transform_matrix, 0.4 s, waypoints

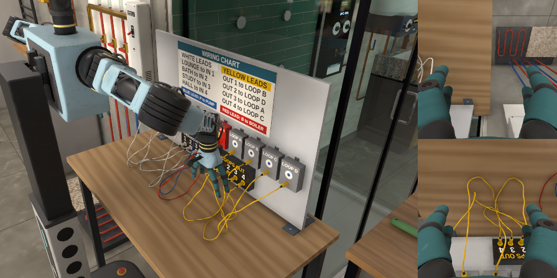R 312 -376 210, 5 0 -100, 0 100 0, 112, tips 19 -66 131, 19 66 131, -19 66 131, -19 -66 131. L 261 419 203, 5 -1 -100, 0 100 -1, 112, tips 19 66 131, 19 -66 131, -19 -66 131, -19 66 131. Base. Camera -268 -1089 884, 55 68 -49, 78 -62 1
right matrix: -0.999 -0.002 0.051 0.312 -0.002 1.000 0.001 -0.376 -0.051 0.001 -0.999 0.210; gripper: 0.112; thumb: 0.019 -0.066 0.131; index: 0.019 0.066 0.131; middle: -0.019 0.066 0.131; ring: -0.019 -0.066 0.131
left matrix: -0.999 0.003 0.047 0.261 0.002 1.000 -0.006 0.419 -0.047 -0.006 -0.999 0.203; gripper: 0.112; thumb: 0.019 0.066 0.131; index: 0.019 -0.066 0.131; middle: -0.019 -0.066 0.131; ring: -0.019 0.066 0.131
base: 0.000 0.000 0.000

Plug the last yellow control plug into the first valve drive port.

right matrix: -0.999 -0.002 0.044 0.255 -0.002 1.000 -0.001 -0.425 -0.044 -0.001 -0.999 0.204; thumb: 0.019 -0.066 0.132; index: 0.019 0.065 0.131; middle: -0.019 0.065 0.131; ring: -0.019 -0.065 0.131
left matrix: -0.999 0.001 0.042 0.256 0.001 1.000 -0.002 0.425 -0.042 -0.002 -0.999 0.203; middle: -0.019 -0.067 0.131; ring: -0.019 0.067 0.131
